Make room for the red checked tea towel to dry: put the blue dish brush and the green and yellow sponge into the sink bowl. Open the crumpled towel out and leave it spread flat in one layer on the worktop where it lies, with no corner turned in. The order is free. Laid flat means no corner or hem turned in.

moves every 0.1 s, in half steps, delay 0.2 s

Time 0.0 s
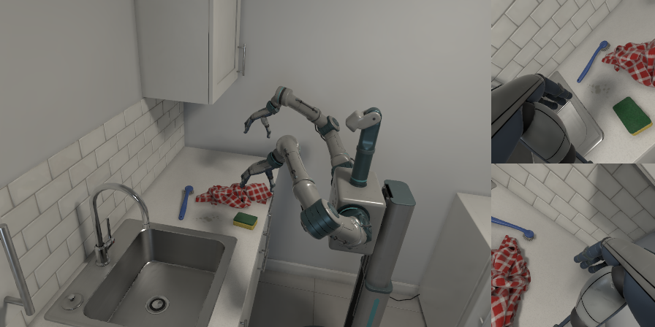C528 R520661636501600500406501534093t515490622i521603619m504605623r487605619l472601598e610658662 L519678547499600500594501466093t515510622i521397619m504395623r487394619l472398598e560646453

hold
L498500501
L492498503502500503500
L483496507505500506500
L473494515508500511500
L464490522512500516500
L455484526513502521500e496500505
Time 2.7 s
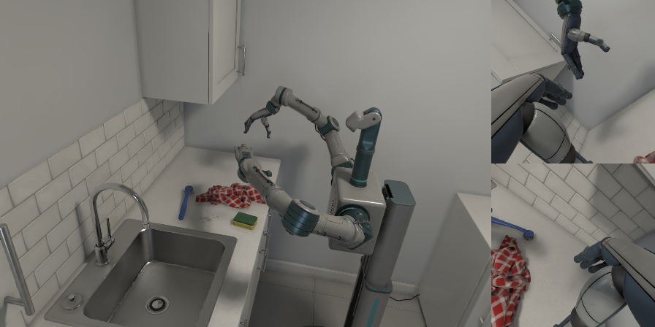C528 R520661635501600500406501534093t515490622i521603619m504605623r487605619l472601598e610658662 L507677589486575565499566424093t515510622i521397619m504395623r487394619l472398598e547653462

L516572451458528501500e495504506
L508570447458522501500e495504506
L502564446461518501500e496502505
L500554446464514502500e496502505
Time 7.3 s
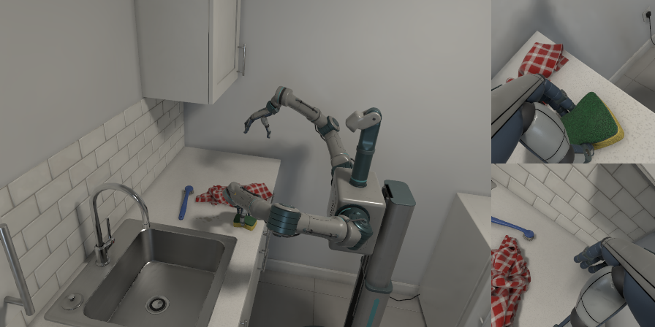C528 R520661636501600500406501534093t515490622i521603619m504605623r487605619l472601598e610658662 L511736568500600500463500407042t516486623i521429623m504428622r487432620l472432608e537664474

L480414480498490501500e517472480
L459430461500478500500r500504499
L440454445500470500500
L430478435500466500500m500501500
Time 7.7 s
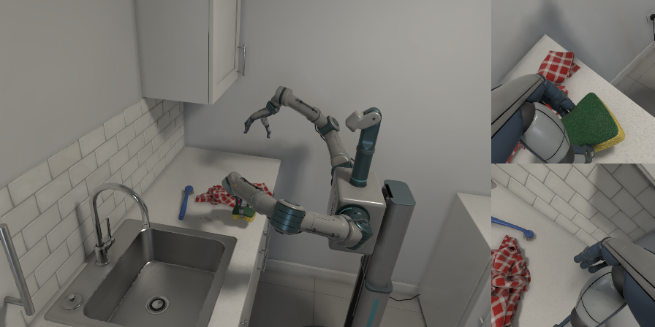C528 R520661636501600500406501534093t515490622i521603619m504605623r487605619l472601598e610658662 L508721566500600500467500406043t516487623i521430623m504428623r488432620l472434608e540659471

L425496431500464500500
L425506431500462500500
L426506433500462500500
L426506433500464500500
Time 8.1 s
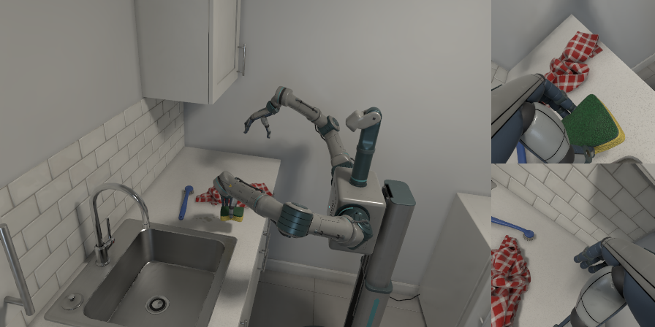C528 R520661635501600500406501534093t515490622i521603619m504605623r487605619l472601598e610658662 L496715554500600500488500401043t516487623i521430623m504428623r487433620l472434608e544657464

L425506431500464500500
L426506433500464500500t499494499
L426506433498462501500
L426508433498462501500e496510498
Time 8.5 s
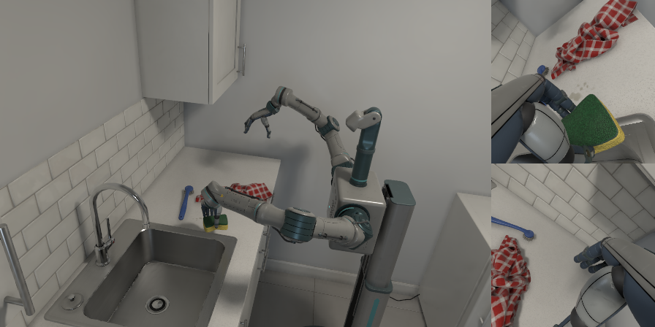C528 R520661636501600500406501534093t515490622i521603619m504605623r487605619l472601598e610658662 L478717537500600501520500402043t516487623i521430623m504428623r487433620l472434608e546658460

L426512433500464500500
L431530437500466500500
L437550445498470501500
L454576462498478501500
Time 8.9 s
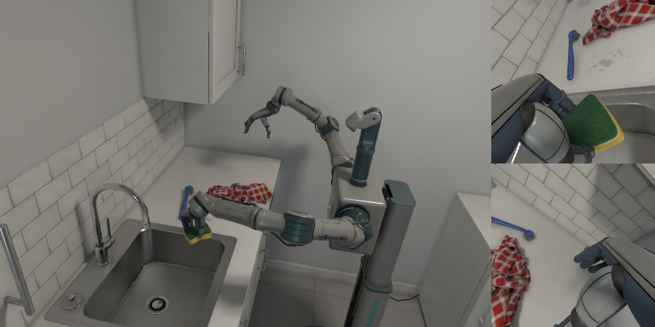C528 R520661636501600500406501534093t515490622i521603619m504605623r487605619l472601598e610658662 L461719521501600500547500412043t516487623i521430623m504428623r487433620l472434608e545660459

L473596477500486503500
L488604491
L496606498500498500500
L498606501
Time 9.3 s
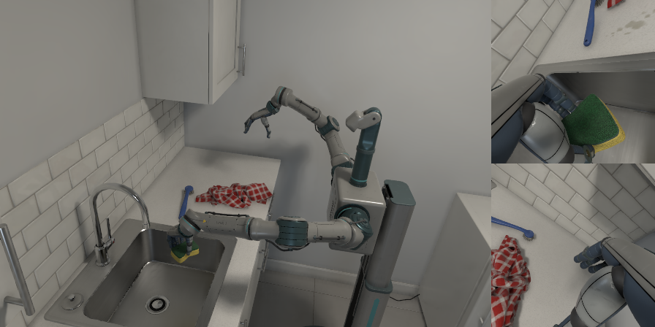C528 R520661636501600500406501534093t515490622i521603619m504605623r487605619l472601598e610658662 L451734512500600500562500421043t516487623i521430623m504428623r487433620l472434608e542666461

L498604501
L500594500
L500582500
L500564500
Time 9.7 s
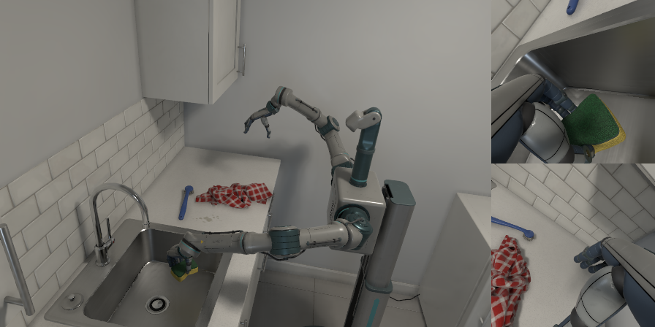C528 R520661636501600500406501534093t515490622i521603619m504605623r487605619l472601598e610658662 L451755512501600500562500422043t516487623i521430623m504428623r487433620l472434608e538677463

L501550502
L500538500
L500534500
L498520501
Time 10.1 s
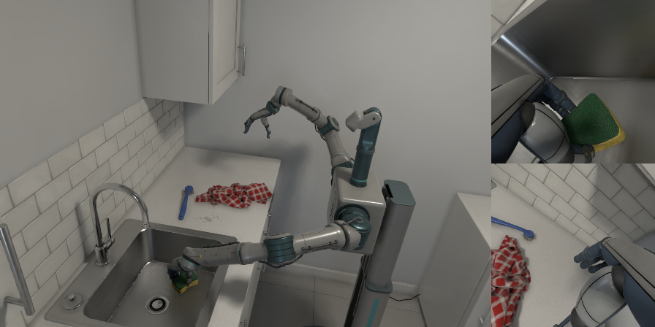C528 R520661635501600500406501534093t515490622i521603619m504605623r487605619l472601598e610658662 L451773512501600500562500422043t516487623i521430623m504428623r487433620l472434608e536686466

L500506500
hold
hold
Li500503500
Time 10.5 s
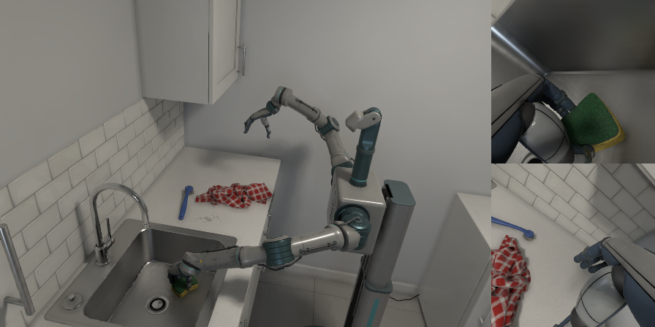C528 R520661635501600500406501534093t515490622i521603619m504605623r487605619l472601598e610658662 L451777512500600500562500422043t516487623i521430623m504428623r487433620l472434608e535690467

Lt499498499i500497500m500496500r500496500l500493500
Lt499505500i500486500m500486501r500483501l500488499
Lt499511499i500480498m500483500r501478500l498478496
Lt499510499i500482498m500483499r501483499l499481496
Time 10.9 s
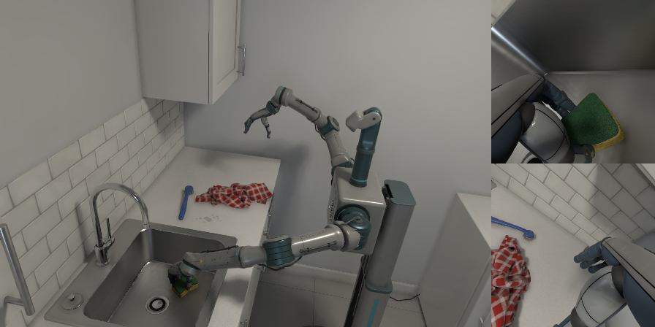C528 R520661636501600500406501534093t515490622i521603619m504605623r487605619l472601598e610658662 L451777511500600500562500422045t516487623i521428624m504427623r487432620l472433608e536689467

Lt500507499m500491499r501487498l501488497
Lt500502500i500497500r500494499l501495498
Ll501497499
Lt500499500
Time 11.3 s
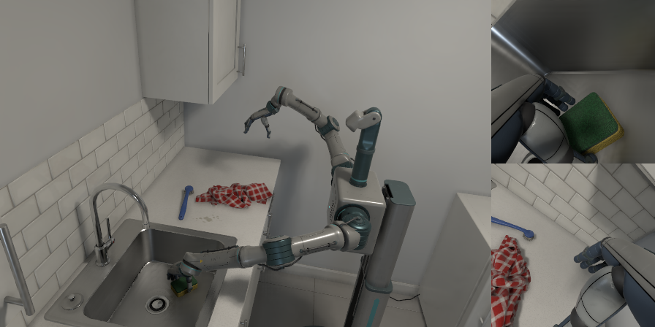C528 R520661636501600500406501534093t515490622i521603619m504605623r487605619l472601598e610658662 L451777511500600500562500422076t515498622i521407622m504407623r488409620l471410604e536689467

hold
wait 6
Le502506496
Le506512491
L500500500e506520488
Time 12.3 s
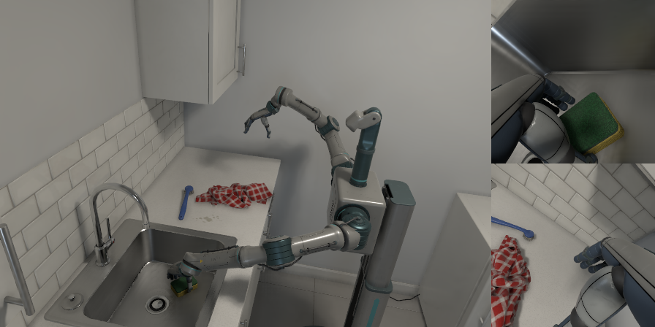C528 R520661636501600500406501534093t515490622i521603619m504605623r487605619l472601598e610658662 L451777511500600500562500422076t515498622i521407622m504407623r488406619l472407603e536689467

Le508522487
Le508526487
L500500503e507528490
Le510524490
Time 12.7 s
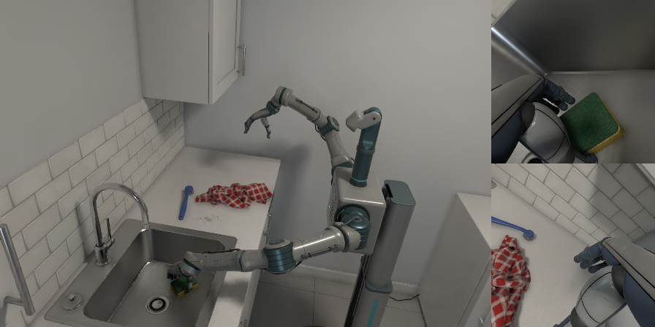C528 R520661636501600500406501534093t515490622i521603619m504605623r487605619l472601598e610658662 L451777511500600500562500422076t515498622i521407622m504407623r488406619l472407603e537693464

L500496500e510520490
L500476500e504500489
L500450500
L502422499
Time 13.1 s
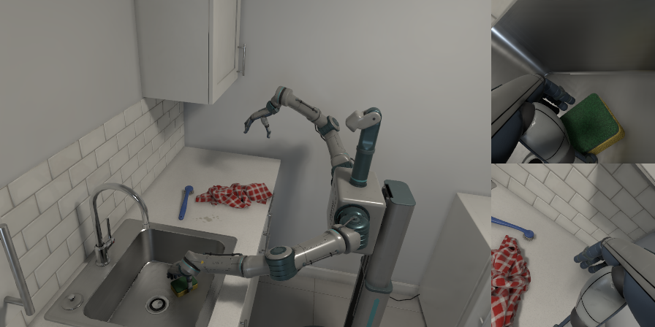C528 R520661635501600500406501534093t515490622i521603619m504605623r487605619l472601598e610658662 L451777512500600500562500422076t515498622i521407622m504407623r488406619l472407603e538699462

L503402500
L503396500
L501394502
L500396500e507462490
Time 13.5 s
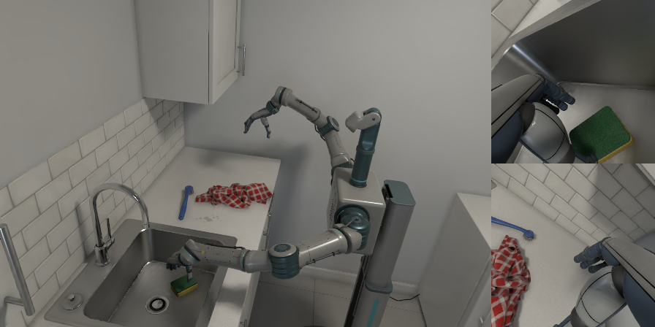C528 R520661636501600500406501534093t515490622i521603619m504605623r487605619l472601598e610658662 L451761511500600500563500422076t515498622i521407622m504407623r488406619l472407603e540690458

L500396500
L500396507501500502500
L501400522501496502500
L501420549505490504500
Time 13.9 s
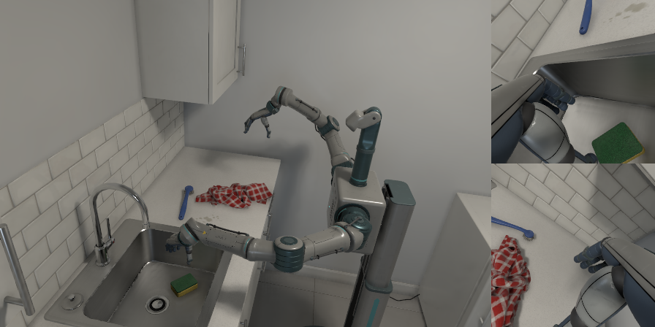C528 R520661636501600500406501534093t515490622i521603619m504605623r487605619l472601598e610658662 L451738512500600500563500422076t515498622i521407622m504407623r488406619l472407603e541681456

L500444577508484507500
L500470594510480507500e490480527
L500488604510478507500
L500498604509478508500
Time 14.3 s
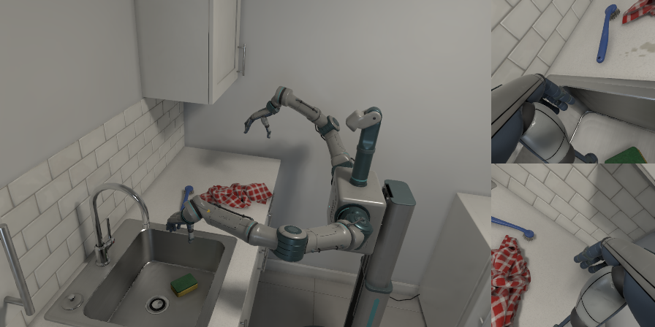C528 R520661635501600500406501534093t515490622i521603619m504605623r487605619l472601598e610658662 L450720522496600503568505427076t515498622i521407622m504407623r488406619l472407603e542672458

L501498606508478511500
L503500605509478513500e486468562
L500500604509478513500e488470571
L501500606508478511500e491470586
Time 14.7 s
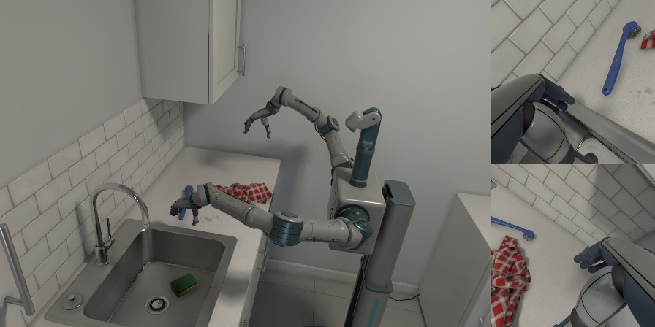C528 R520661635501600500406501534093t515490622i521603619m504605623r487605619l472601598e610658662 L450718545488599509579515440076t515498622i521407622m504407623r488406619l472407603e539666469

L500500604507478512500e496474595
L500500604507478512500e496486602
L499498607507476512500e501496606
L499500603505476514500e505510608
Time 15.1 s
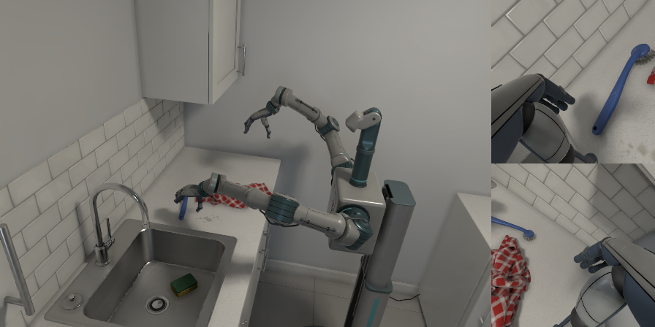C528 R520661635501600500406501534093t515490622i521603619m504605623r487605619l472601598e610658662 L449718568477597512586525455076t515498622i521407622m504407623r488406619l472407603e536660487

L499500600504478512500
L499500583504482509500
L498502558503488508500
L499500528502494506500
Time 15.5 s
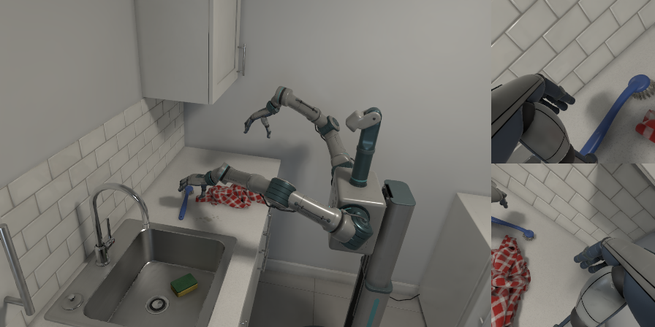C528 R520661635501600500406501534093t515490622i521603619m504605623r487605619l472601598e610658662 L449717589467594511589534469076t515498622i521407622m504407623r488406619l472407603e537661510

L500500507
hold
hold
L492518503t500494500i500506501m500506500r500506500l500505502
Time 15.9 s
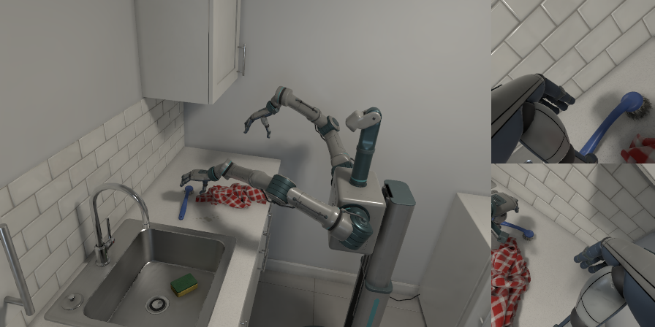C528 R520661636501600500406501534093t515490622i521603619m504605623r487605619l472601598e610658662 L448717599462592510589539476076t515498622i521407622m504407623r488406619l472407603e539665519

L484538505t500488500i500512501m500512500r500512500l500510503
L478552507m500512500r500512500l500510503
L475556506t500491500i500511500m500511500r500512500l500510502
L479550505t500495500i500503500m500505500r500505500
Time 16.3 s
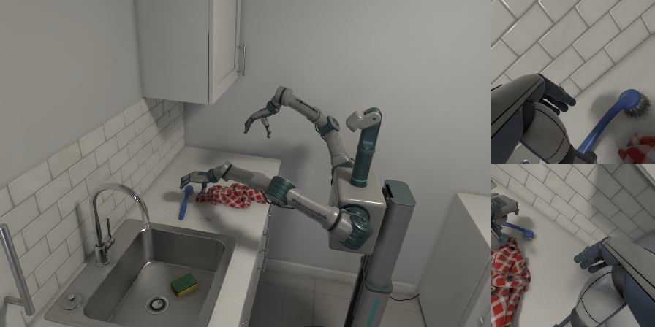C528 R521661636501600500406501534093t515490622i521603619m504605623r487605619l472601598e610658662 L447721600462592510589539476065t515493622i521413623m504413623r488412620l472412605e539668521

L484542505t500496500i500504500m500504500r500504500l500499500
L488532504t500502500m500501500l500501501
L491524504t501493498i500509499m500505499
L494514502t500498500i500501500m500501500
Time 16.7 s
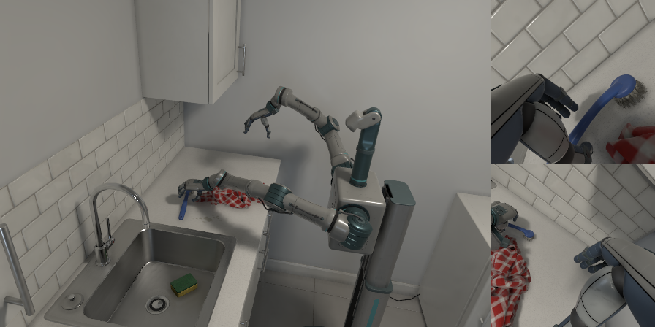C528 R520661636501600500406501534093t515490622i521603619m504605623r487605619l472601598e610658662 L442732601462592510589539476046t515483622i521421623m504422623r488422620l472420606e539678526

hold
Lt500494499i500502500m500501500
Lt499500500i500499500m500499500
Lt500496500i500506500m500505500r500505500l500505501
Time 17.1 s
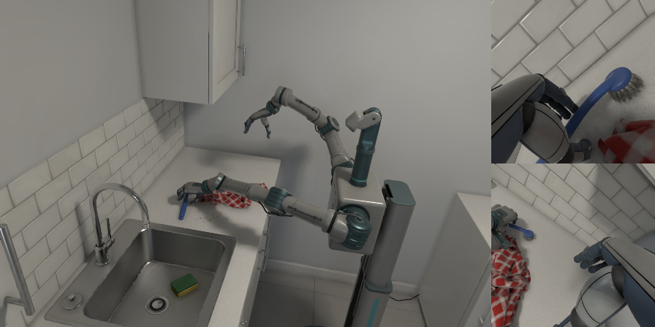C528 R520661636501600500406501534093t515490622i521603619m504605623r487605619l472601598e610658662 L441736601462592510589539476041t516481622i521425623m504425623r488423620l473421607e539683528

Lt500497501
Li500505500r500505500l500506501
Lt500496500i500506500m500504500r500505500l500504500
Lt499496500i500506500m500504500r500505500l500503500
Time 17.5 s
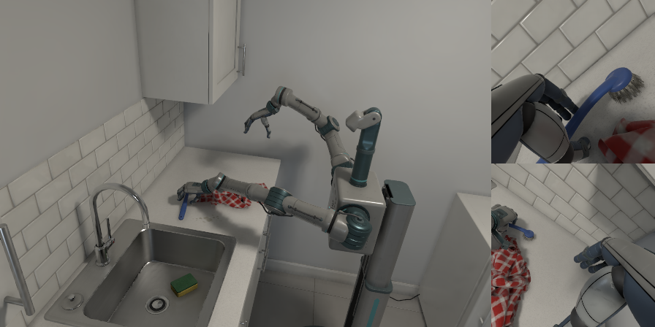C528 R520661636501600500406501534093t515490622i521603619m504605623r487605619l472601598e610658662 L441736601462592510589539476033t515477622i521429623m504428623r488426620l473425608e539682528

Lt499496500i500506499m500504500r500505500l500503500
Lt500496500i500507499m500504500r500505500l500504500
Lt500496500m500504500r500505500l500505500
Lt500496500i500502500m500504500r500505500
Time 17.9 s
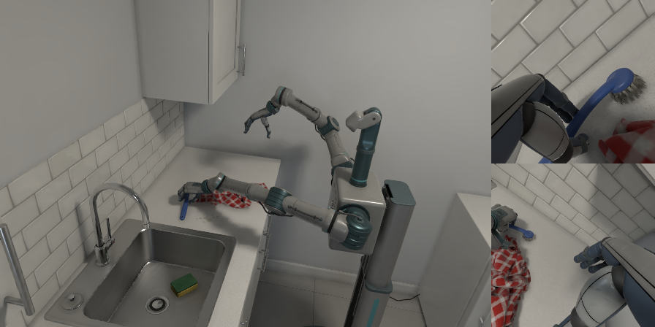C528 R520661636501600500406501534093t515490622i521603619m504605623r487605619l472601598e610658662 L441736601462592510589539476024t515473622i521435623m504432623r488432620l473429608e539682528

Lt500498500i500497500m500504500r500505500l500505500
Lt500501499m500504500r500505500l500505500
Lm500504500r500505500l500506500
Lt500501500m500505500r500505500l500506500
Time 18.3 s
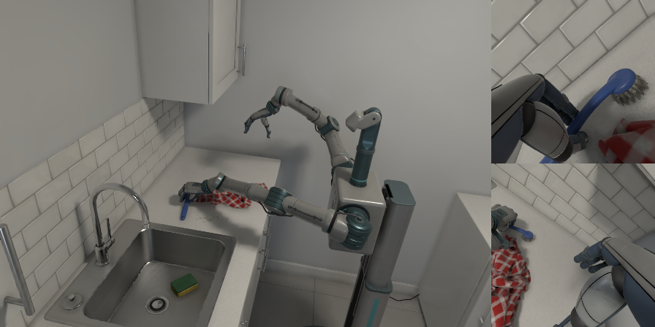C528 R520661636501600500406501534093t515490622i521603619m504605623r487605619l472601598e610658662 L441736601462592510589539476016t515469622i521439623m504438623r488439620l473435608e539682528

Lm500505500r500505500l500506499
Lm500505500r500505500l500506499
Lm500505500
Lt500495499i500502500m500500499r499500500l500499500
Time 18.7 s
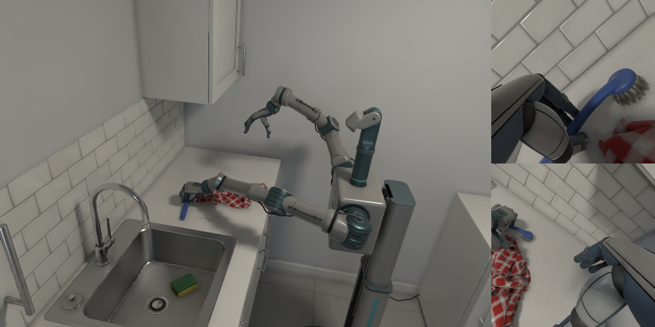C528 R520661636501600500406501534093t515490622i521603619m504605623r487605619l472601598e610658662 L441736601462592510589539476016t515471622i521437623m504443623r488445620l473443608e539682528

Lt501488497i500506499m500501499r500499500l500498500
Lt502482494i500509498m501502498
Lt501483494i500509498m501506497
Lt501485495i499511497m501509497r500503499l500502500
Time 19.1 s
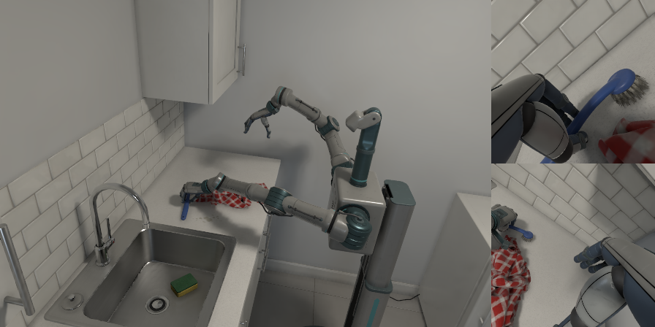C528 R520661636501600500406501534093t515490622i521603619m504605623r487605619l472601598e610658662 L441736601462592510589539476013t515470622i521438623m504445623r487447620l473445607e539682528

Lt500491497i499509497m500508497l500503500
Lt500491497m500507498r500504498l500504500
Lt500490497r500502499
Lt500489496m500504499
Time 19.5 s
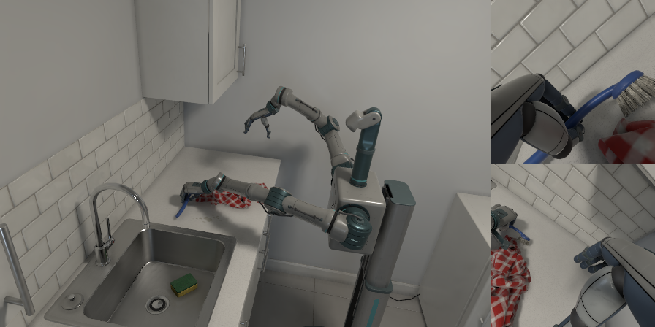C528 R520661636501600500406501534093t515490622i521603619m504605623r487605619l472601598e610658662 L441736601462592510589539476000t516459619i521445621m505449621r488447620l473445607e539682528

L500496500
L499474498
L499448496t500490496e493474488
L497426480l500501500e488456467
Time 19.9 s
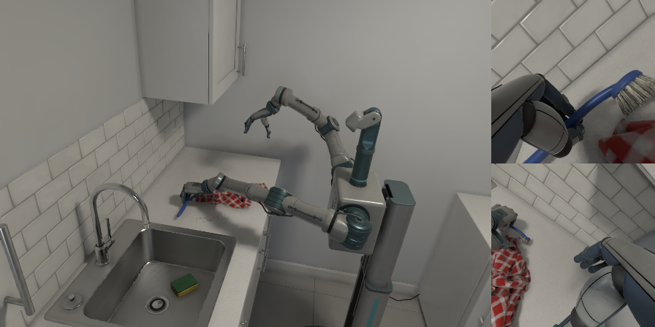C528 R520661636501600500406501534093t515490622i521603619m504605623r487605619l472601598e610658662 L441736601462592510589539476000t516459620i520446620m504452621r487449619l473448607e539682528

L492418459500500497500
L485434429499500496500
L481460407498502494500t499491496
L479484397498502494500l501501500
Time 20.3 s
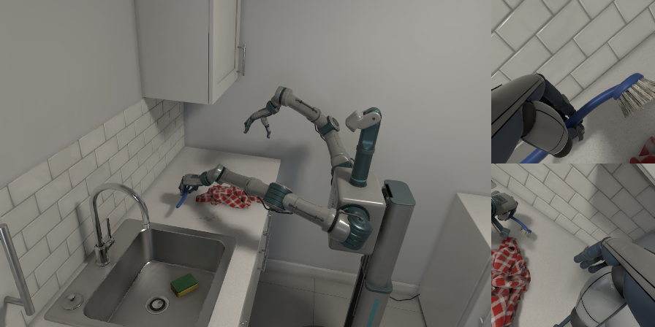C528 R520661636501600500406501534093t515490622i521603619m504605623r487605619l472601598e610658662 L440721597463592510589539477000t516459620i520446620m504452621r487449618l472448607e538673522

L477496395498500494500e489480414
L476502393498500494500
L476502393498502494500
L477502395499502496500
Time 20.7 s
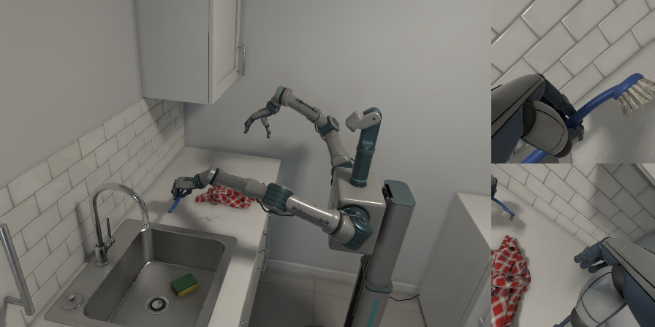C528 R520661635501600500406501534093t515490622i521603619m504605623r487605619l472601598e610658662 L436716575466594509590535475000t516459620i520446620m504452621r487449618l473448606e535665503

L477500395499500496500t499491497e502504429
L476500393498500494500e503512433
L477502395500502493500e504516438
L477502395498502494500e505520442
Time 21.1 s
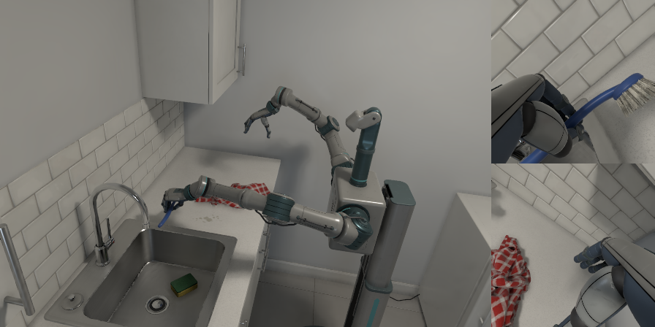C528 R520661636501600500406501534093t515490622i521603619m504605623r487605619l472601598e610658662 L431717552470595508591531474000t516459620i520446620m504452621r487449618l473448606e535664487

L477506395498500494500m501502499
L479524401499500496500
L479544411499500496500
L484572435m500502499
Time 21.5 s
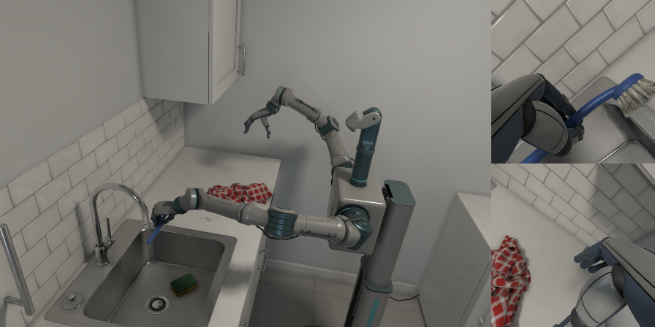C528 R520661635501600500406501534093t515490622i521603619m504605623r487605619l472601598e610658662 L426718528475596507593526473000t515459620i520446620m504452621r487449618l473449606e536668474

L489592458l500501500
L493604478e492552499
L497606490t498491496
L497608492l500502500
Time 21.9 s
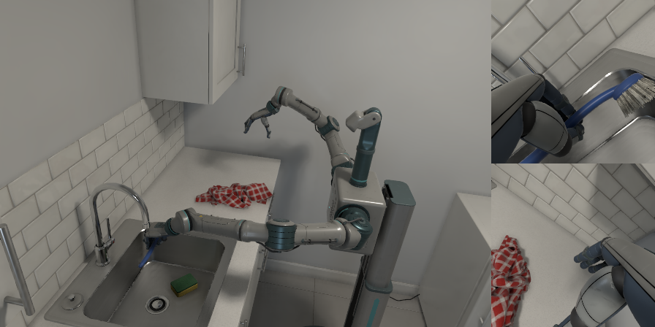C528 R520661635501600500406501534093t515490622i521603619m504605623r487605619l472601598e610658662 L423733513477597507593524473000t515459620i520446620m505452621r487449618l473449606e535676470

L498606494
L499598496
L496588495l501500500
L498566497
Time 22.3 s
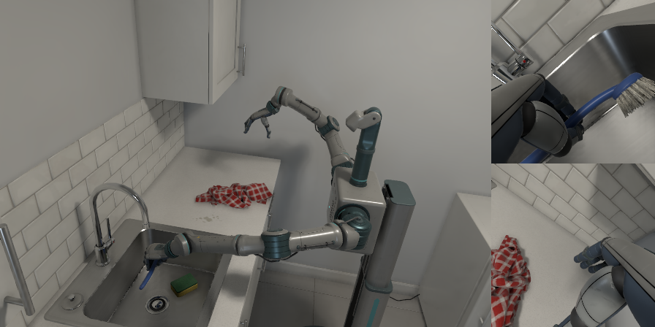C528 R520661635501600500406501534093t515490622i521603619m504605623r487605619l472601598e610658662 L423757511477597507593524473000t515459620i520446620m505452621r487449618l472450606e533688473

L498550497
L498538497i500504499l501501500
L499534498
L499520498i500506498m500503499l500502499
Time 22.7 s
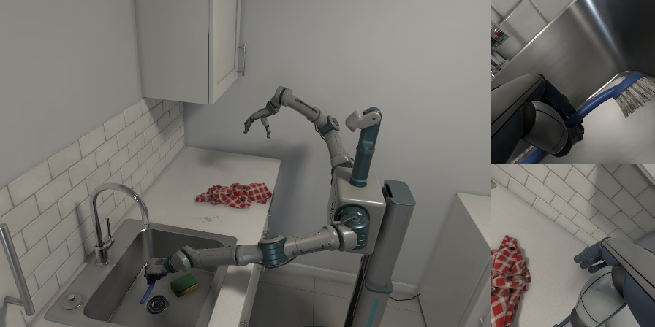C528 R520661635501600500406501534093t515490622i521603619m504605623r487605619l472601598e610658662 L422772510477597507593524473000t515459620i520446620m505452621r487449618l473449606e533699478

Lt498490496i500507498
L500498500
Lt498489496m500503499l501502500
hold
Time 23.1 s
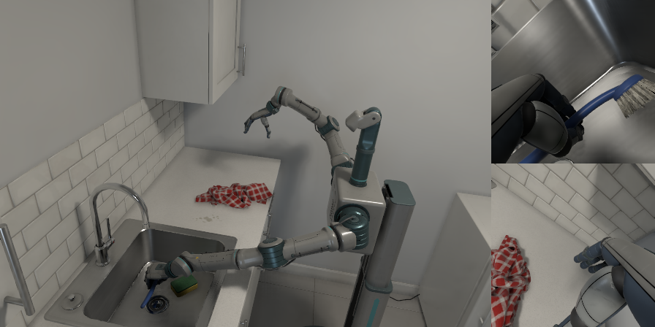C528 R520661636501600500406501534093t515490622i521603619m504605623r487605619l472601598e610658662 L422777510477597507593524473000t515459620i520446621m504453621r487449618l472450606e533704480

Rr500499500 Lt499488496m500503499
Ri501500500m501500500r500482503l500494503 Lm500504498l501502499
Ri502500500m502500500r501452496l501474507 Lt499487495i500506498
Ri502500500r502438475l507445495
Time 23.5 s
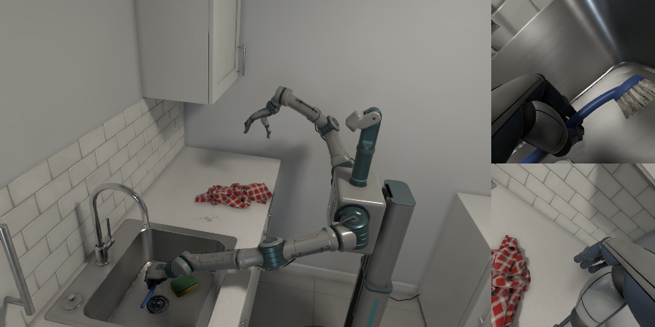C528 R520661636501600500406501534093t515490622i521603619m504605623r487605619l472601598e610658662 L422777510477597507593524473000t515459621i520447621m504453622r487449618l472450606e533704480

Rr503448462l509441475
Rr503472463l508459467
Rr501491483l504484477
Rr501498495l503496489
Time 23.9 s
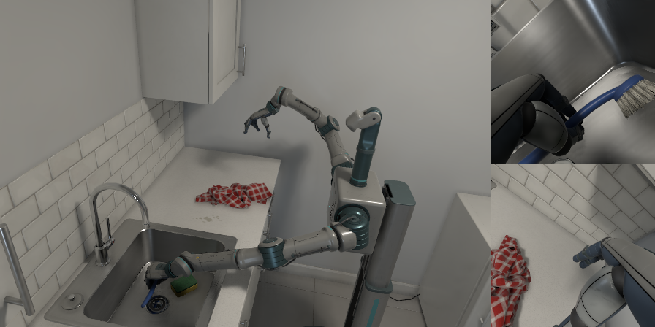C528 R520661636501600500406501534093t515490622i523603619m506605623r489542600l477549597e610658662 L422777510477597507593524473000t515459621i521447621m503454621r487449618l472451606e533704480

Rt500506500i500495502m500494500r500499495l502499495 L500500500t499490496i500505498m501503499l502502499
Rt500512500i500490503m500488500 Lt500497499i500502500m500501500l500501500
Rt500512500m500488500r500499496 Lt500501500i500499500m500499500r500499500l500499500
Rt500511500i500490502m500488500 Lt500503500i500497501m499496500r500496500l499497501
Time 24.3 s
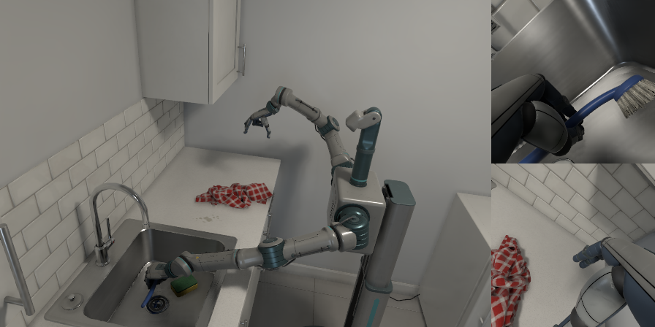C528 R520661636501600500406501534093t515490622i523603619m506605623r491533583l481533573e610658662 L422777510477597507593524473000t515459621i521447621m503454621r487449618l472451606e533704480

Rt500512500i500489501m500488500 Lt499505500i500496501m499493501r500494500l500496501
Rt500511500i500489501m501488500 Lt500518500i500484502m499480501r500480502l501482502
Rm501495500 Lt500529500i500481502m500471503r500477501l500474501
Rt500502500i500498500 Lt501529499i500486501m500477501r499482501l499480500
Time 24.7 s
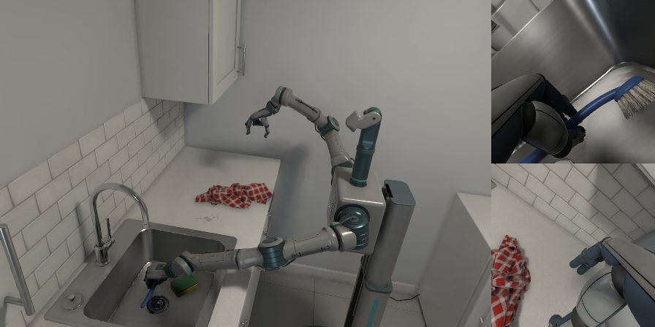C528 R520661636501600500406501534071t515504622i523591622m506590623r491532579l482533570e610658662 L422777510477597507593524473000t515462621i521444621m503451622r487447618l472449606e533704480

Rt500502500i500495500m500496499r500499498l500500499 Lt500513499i500491499m502488499r500491499l500488499
Rt500498500i500498500m500498500r500500499l500500501 Lt500497500i500495499l501494499
Rt500502500 Lt500491501l501497500
Rt500511498i500494500m500494499r500499498l501500500 Ll500498500
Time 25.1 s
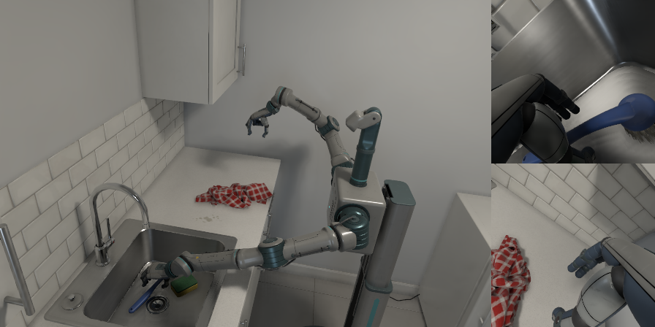C528 R520661636501600500406501534054t515513622i523582623m507582623r491532579l482532570e610658662 L422777510477597507593524473052t515492621i521426623m503423624r487424620l471424607e533704480

Rt500502500i501500500m499500500r500500499l500500501 Ll500499500
Rt500507499i500496500m500496499r500499498l500500499
Rt500496501i500503500m500503501r501500500l500500501
Rr501500500
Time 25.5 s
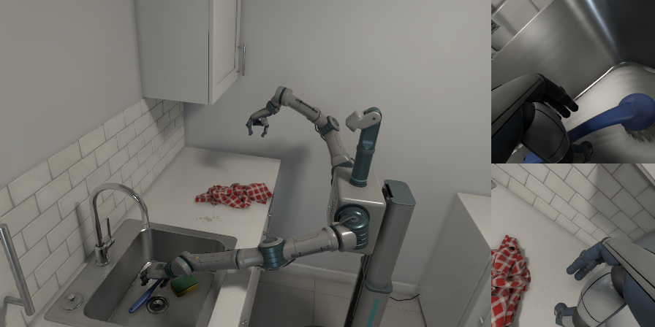C528 R520661636501600500406501534043t515519621i523577623m506577622r491531578l482532570e610658662 L422777510477597507593524473046t515483622i521422623m504423623r487422619l472421607e533704480

Rr500500501
Rr499500500
R500502500501498502500
R496510498502490506500
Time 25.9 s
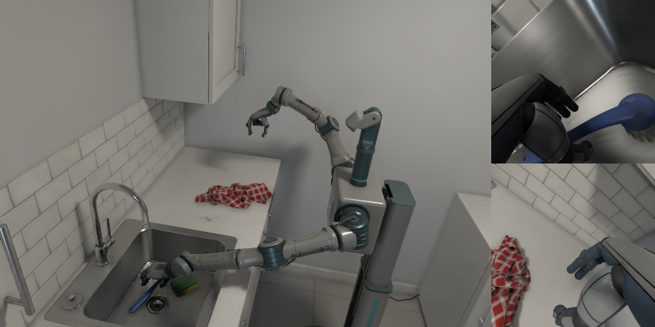C528 R520661636501600500406501534049t515516622i524580623m506580623r492531578l482532570e610658662 L422777510477597507593524473045t515483622i521422623m504423623r487422619l473420607e533704480

R493520498504482512500 L501496502
R492530496505476516500 L502476503
R490534497504472519500 L505452504e497456470
R490534497504468522500 L510426503
